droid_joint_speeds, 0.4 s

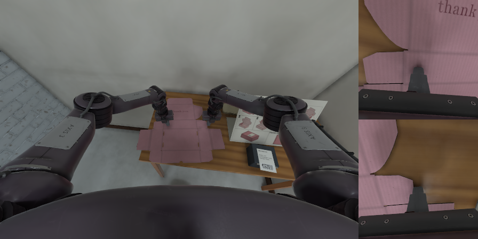R joints 74 21 -106 50 -63 1 122, 576 -204 12, 0 -1 -100, 1 -100 1, 0. L joints 75 10 -111 49 -57 10 133, 574 78 15, 0 -15 -99, 1 -99 15, 0. Torso joints 812. Base. Head 0 55. Camera 125 -2 712, 57 0 -82, 0 -100 0

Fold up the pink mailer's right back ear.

[-0.03, 0.33, 0.22, 0.19, 0.13, 0.32, -0.18, 1.00, 0.00, 0.00, 0.00, 0.00, 0.00, 0.00, 0.00, 1.00, 0.000, 0.000, 0.000, 0.000, 0.00, 0.00]
